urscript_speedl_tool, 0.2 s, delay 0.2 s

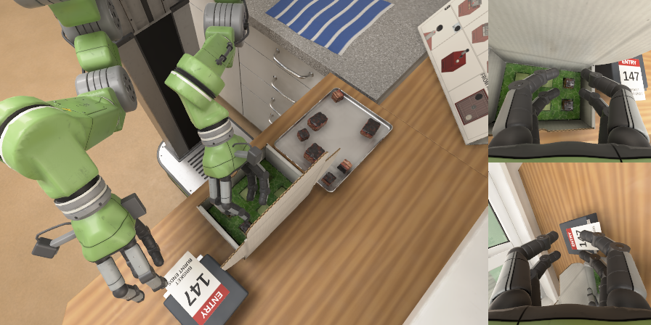R -169 464 22, 30 79 -54, -38 61 69, 32, tips 18 -24 146, 18 24 147, -18 24 147, -18 -24 147. L -15 544 157, 31 75 -59, -67 -26 -69, 32, tips 18 24 147, 18 -24 147, -18 -24 146, -18 24 147. Base. Camera 652, -4 91 42, 100 4 0

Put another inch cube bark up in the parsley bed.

speedl(in_tool([0.000, 0.000, 0.000, 0.00, 0.00, 0.00]), a=5) # right
rq_move(190) # right
set_thumb([0.000, 0.000, 0.000]) # right
set_index([0.000, 0.000, 0.000]) # right
set_middle([0.000, 0.000, 0.000]) # right
set_ring([0.000, 0.000, 0.000]) # right
speedl(in_tool([0.044, -0.229, -0.035, 0.42, -0.15, -0.58]), a=5) # left
rq_move(190) # left
set_thumb([0.000, 0.000, 0.000]) # left
set_index([0.000, 0.000, 0.000]) # left
set_middle([0.000, 0.000, 0.000]) # left
set_ring([0.000, 0.000, 0.000]) # left
set_base([0.000, 0.000, 0.00])
